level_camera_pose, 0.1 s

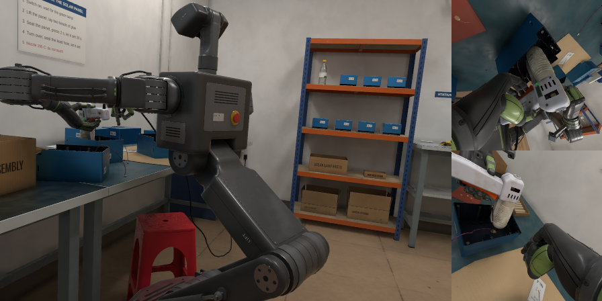R -455 96 1467, -12 99 -3, -97 -12 -19, 0, tips 21 44 80, 18 48 124, 6 43 75, -10 40 66, -22 39 60. L -500 59 1291, 63 -20 75, -17 -98 -12, 41, tips 15 -20 124, 22 -78 125, 5 -75 125, -13 -72 121, -27 -71 109. Base. Camera 965, 1 12 99, 100 -7 0
R386524617488599497403488481000t500500500i500500500m500500500r500500500l500500500 L375515573563480575483402488041t500500500i500500500m500500500r500500500l500500500 B500500500

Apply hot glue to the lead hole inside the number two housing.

Rt500501500r500500501 L374511573563480575483402488026t502472492i499520496m500510497r500503500l500499500
